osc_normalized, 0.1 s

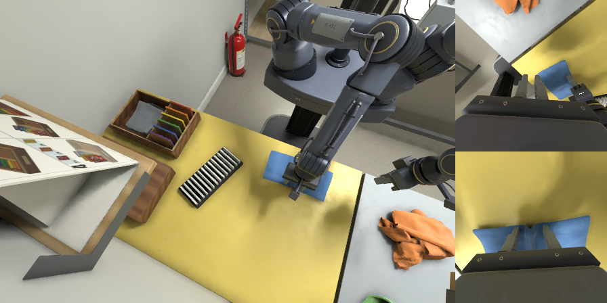R 446 31 14, 0 0 -100, -1 -100 0, 49. L 370 250 152, -9 -20 -98, 75 -66 7, 14. Base. Camera 740 -70 801, -36 -21 -91, -43 90 -4

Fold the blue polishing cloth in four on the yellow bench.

[0.002, -0.001, -0.001, -0.005, 0.000, 0.000, 0.23, 0.000, 0.000, 0.000, 0.000, 0.000, 0.000, 0.75, 0.000, 0.000, 0.000]
